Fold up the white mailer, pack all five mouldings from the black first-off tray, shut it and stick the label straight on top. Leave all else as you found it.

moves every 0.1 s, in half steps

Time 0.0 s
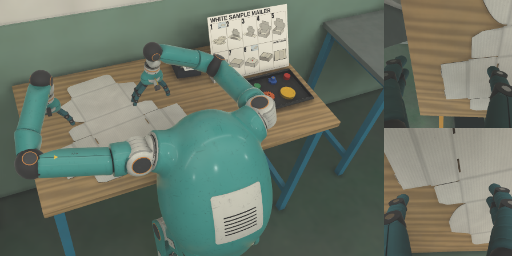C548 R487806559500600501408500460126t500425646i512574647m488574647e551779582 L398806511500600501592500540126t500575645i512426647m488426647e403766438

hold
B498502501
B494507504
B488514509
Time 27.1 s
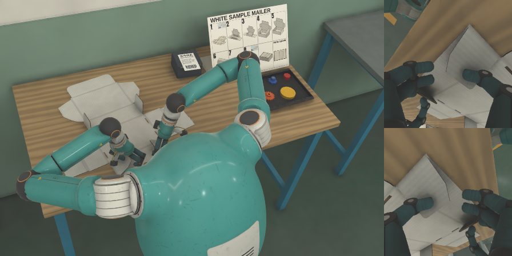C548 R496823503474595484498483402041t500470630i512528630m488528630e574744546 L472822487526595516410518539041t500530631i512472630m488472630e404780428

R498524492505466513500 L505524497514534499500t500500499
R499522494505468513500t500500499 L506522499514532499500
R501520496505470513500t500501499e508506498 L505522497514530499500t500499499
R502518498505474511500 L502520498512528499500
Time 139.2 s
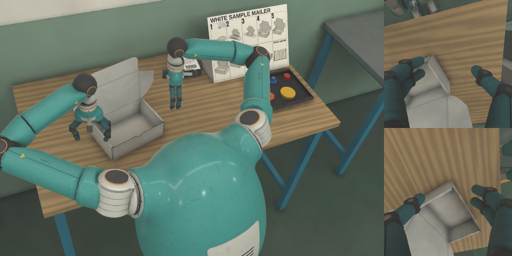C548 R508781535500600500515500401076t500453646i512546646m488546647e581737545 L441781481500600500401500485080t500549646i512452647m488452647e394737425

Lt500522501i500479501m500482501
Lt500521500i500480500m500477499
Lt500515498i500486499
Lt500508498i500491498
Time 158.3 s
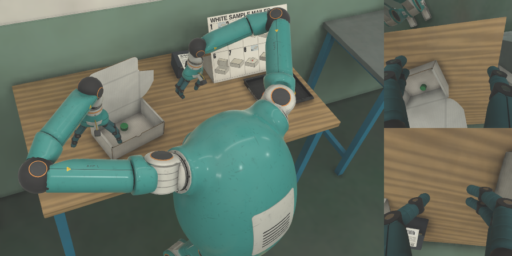C548 R528799567494600507421500439059t500461645i512538646m488538647e597711569 L446776473500600500403500476126t500576646i512426647m488426647e423728403

R593500551497500497500
R591500551
R591500551498500498500
R593500551e584508473
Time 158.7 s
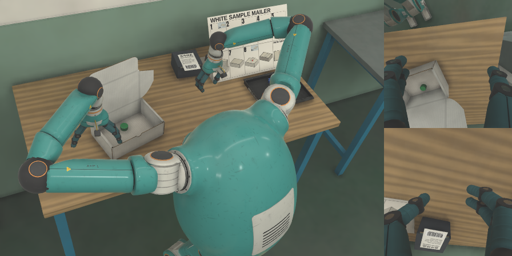C548 R548799578495600505421499439059t500461645i512538646m488538647e618714566 L446776473500600500403500476126t500576646i512426647m488426647e423729403

R593500549499500496500e574506471
R591500550499500496500e567510471
R591500551498500498500e563514470
R593500551498500498500
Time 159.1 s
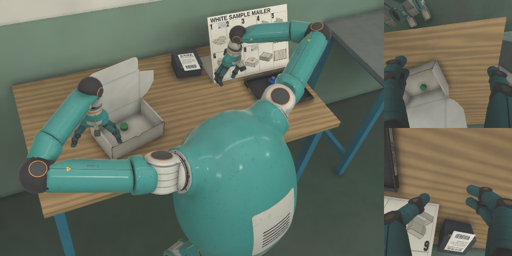C548 R569799590496600504421500439059t500461645i512538646m488538647e634716559 L446776473500600500403500476126t500576646i512426647m488426647e423728403

R593502551
R593500551498500498500
R593502551497500497500
R591504551
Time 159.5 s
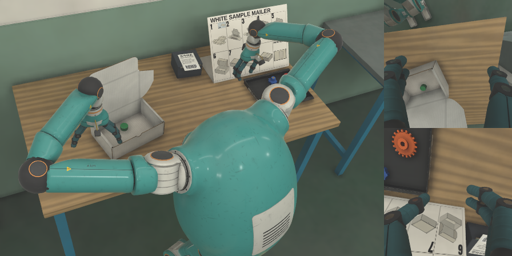C548 R590800601498600502421500439059t500461645i512538646m488538647e644719553 L446776473500600500403500476126t500576646i512426647m488426647e423728403

R591504551500500498500
R593504551500500498500
R593508551500500498500
R593514551500500498500
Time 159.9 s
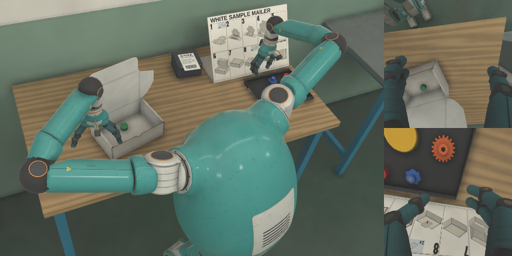C548 R611801612499600501421500439059t500461645i512538646m488538647e648720550 L446776473500600500403500476126t500576646i512426647m488426647e423728403

R591522550500500498500
R584534547500500498500
R568558538
R546574525
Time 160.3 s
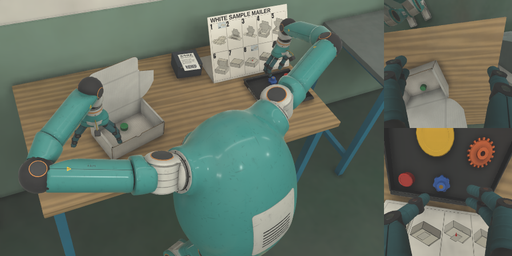C548 R627811621500600500421500439059t500461645i512538646m488538647e645722553 L446776473500600500403500476126t500576646i512426647m488426647e423728403

R523552513
R507518505
hold
hold
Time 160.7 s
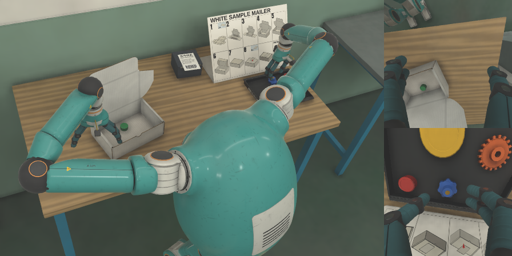C548 R629816622500600500421500439059t500461645i512538646m488538647e642724556 L446776473500600500403500476126t500576646i512426647m488426647e423728403

hold
hold
R498498500
R498498498
hold
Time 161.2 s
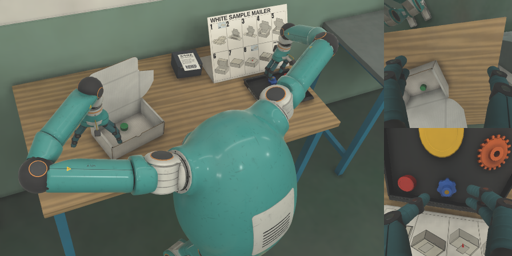C548 R629816621500600500421500439059t500461645i512538646m488538647e643724556 L446776473500600500403500476126t500576646i512426647m488426647e423728403

hold
hold
R503516503t500501500i500499500m500499500
R505532505
R503540503498500500500
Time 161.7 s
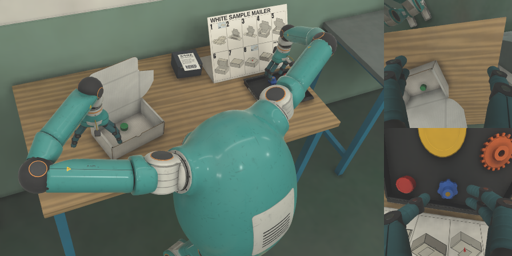C548 R629819622500600500421500439059t500462645i512538646m488537647e641725557 L446776473500600500403500476126t500576646i512426647m488426647e423728403

R502540500
R500534500e484510512
R500524500e488504509
R498512500
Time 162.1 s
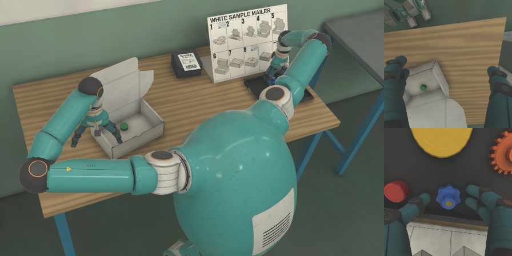C548 R629826622500600499421499439058t500462645i512537646m488537647e638728560 L446776473500600500403500476126t500576646i512426647m488426647e423728403

hold
hold
hold
R500504500t500504500i500496500m500496500
Rt500505500i500495500m500495500
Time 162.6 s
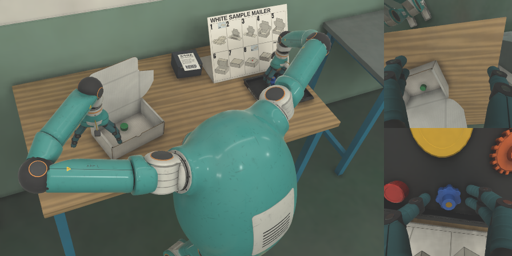C548 R629826622500600500421500439057t500462645i512537646m488537647e638728560 L446776473500600500403500476126t500576646i512426647m488426647e423728403

hold
Rt500505500i500495500m500495500
Rt500505500i500495500m500495500
Rm500495500
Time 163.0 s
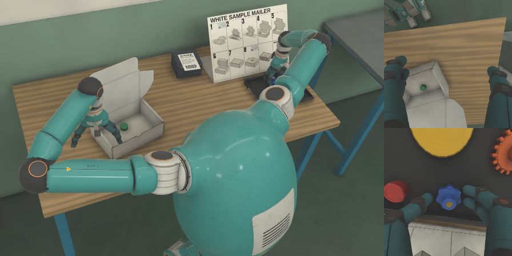C548 R629826622500600500421500439048t500466645i512531646m488533647e638728560 L446776473500600500403500476126t500576646i512426647m488426647e423728403

Rt500505500i500495500m500495500
Rt500505500i500495500m500495500
Rt500505500m500495500
Rt500505500i500496500m500495500
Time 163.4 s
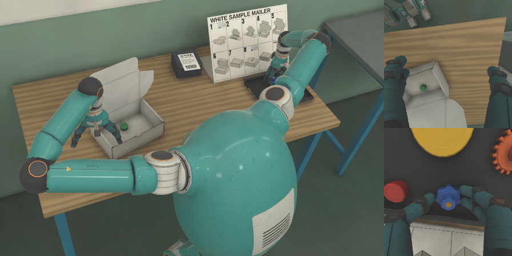C548 R630826622500600500421500439040t500470645i512526646m488528647e638728560 L446776473500600500403500476126t500576646i512426647m488426647e423728403

Rt500505500i500495500m500495500
Rt500501500m500495500
Rt500505499i500497499m500496499
R500506498t500511497i500494498m500493498
R500502498t500517495i500491497m500490497
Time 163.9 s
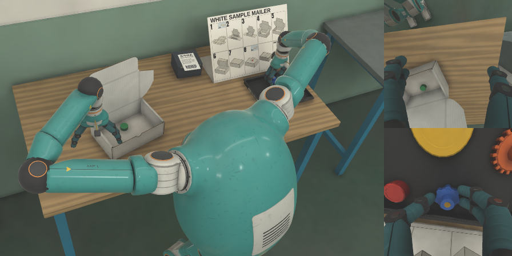C548 R630826622500600500421500439036t500471646i512523646m488525647e638728560 L446776473500600500403500476126t500576646i512426647m488426647e423728403

R500486498
R500464500i500490497m500490497
R500444500t500510497i500493498m500492498
R495434497
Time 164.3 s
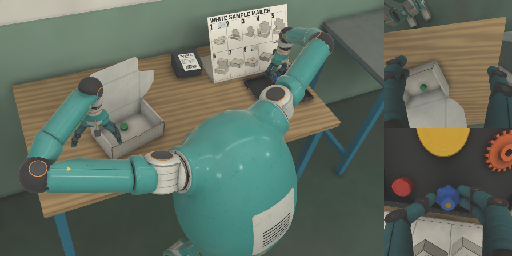C548 R629819622500600500421500439035t500472645i512523646m488525646e640725558 L446776473500600500403500476126t500576646i512426647m488426647e423728403

R481424488
R460420476500500500500
R436438463t500511497
R420462452t500513497i500492498m500491498
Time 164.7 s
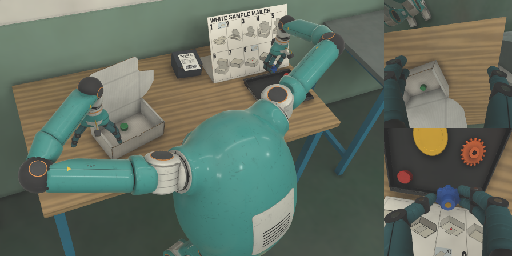C548 R621804617500600500421500439035t500472645i512523646m488525647e647721551 L446776473500600500403500476126t500576646i512426647m488426647e423728403

R413480448t500511497i500493498m500492498
R410486446
R408492445
R408494445t500510498
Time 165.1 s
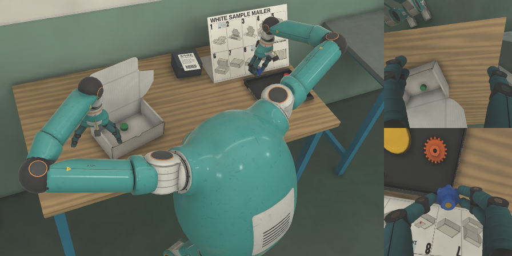C548 R601800606500600500421500439035t500472645i512523646m488525647e647720550 L446776473500600500403500476126t500576646i512426647m488426647e423728403

R408496445500500502500
R408496447
R408498447e464490524
R408500445
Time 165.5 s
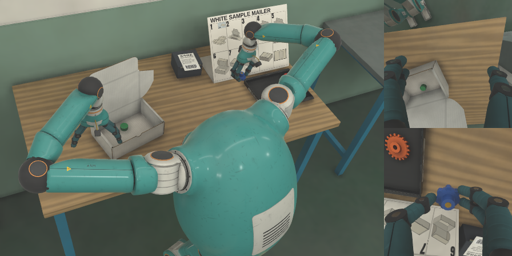C548 R581800594499600501421500439035t500472645i512523646m488525647e642719555 L446776473500600500403500476126t500576646i512426647m488426647e423728403

R408500447500500500500
R412502446
R410500446
R410500444e431488532
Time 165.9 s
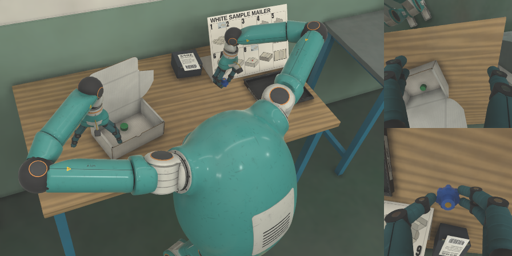C548 R561800582499600501421500439035t500472645i512523646m488525647e629717562 L446776473500600500403500476126t500576646i512426647m488426647e423728403

R408500445e423484529
R408500447
R410500446
R410500446500500502500
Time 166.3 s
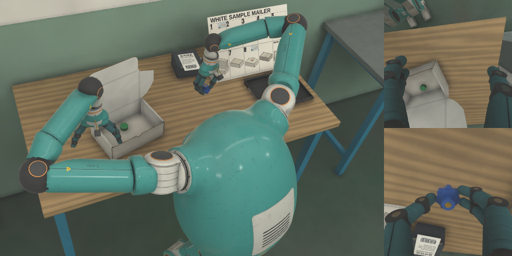C548 R540800570499600501421500439035t500472645i512523646m488525647e611714568 L446776473500600500403500476126t500576646i512426647m488426647e423729403

R408500445
R408500445e403488505
R410500446
R410500446
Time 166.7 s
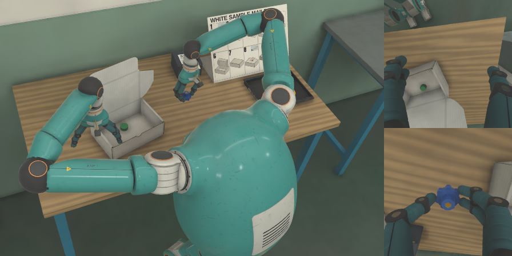C548 R520799557499600502421500439035t500472645i512523646m488525647e589713569 L446776473500600500403500476126t500576646i512426647m488426647e423728403

R410500444
R410500444502500502500
R410500444
R412500444
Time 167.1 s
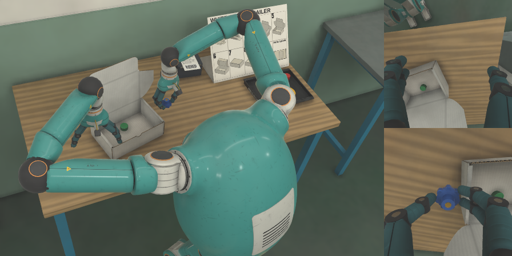C548 R500800545498600503421500439035t500472645i512523646m488525647e567714565 L446776473500600500403500476126t500576646i512426647m488426647e423728403

R411500442
R412502444
R410506444e413514450
R413516448
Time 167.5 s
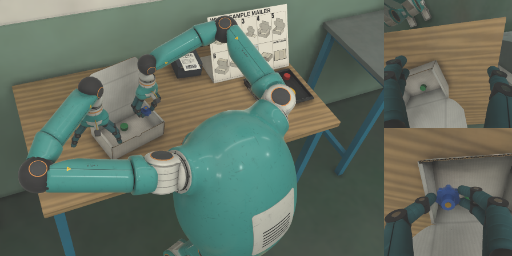C548 R480800532498600502421500439035t500472645i512523646m488525647e547717556 L446776473500600500403500476126t500576646i512426647m488426647e423728403

R424540464t500511497
R445566482t500513497i500492498m500490498
R470584496t500514496i500491497m500489497
R490586502t500515495i500490497
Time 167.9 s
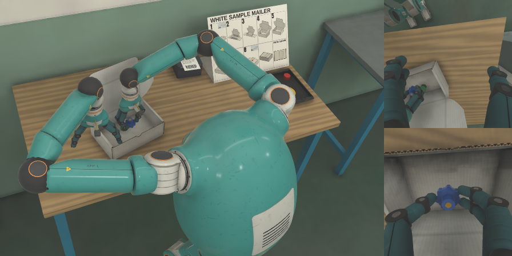C548 R468813527499600502421500439035t500473645i512523646m488525647e535728548 L446776473500600500403500476126t500576646i512426647m488426647e423728403

R498570502
R498552502t500512497i500491498m500490498
R500536500t500509498i500493499m500492498
R500524500
